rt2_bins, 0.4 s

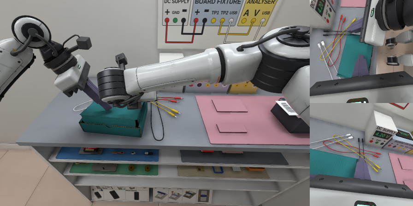R 571 -1 934, 67 -25 -70, -18 -97 18, 0. L 515 133 957, 6 -41 -91, -99 -15 0, 0. Base. Camera 154 -5 1278, 75 -5 -66, -7 -100 0

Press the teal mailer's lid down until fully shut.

0 128 130 115 128 128 128 255 128 128 128 128 128 128 255 128 128 128
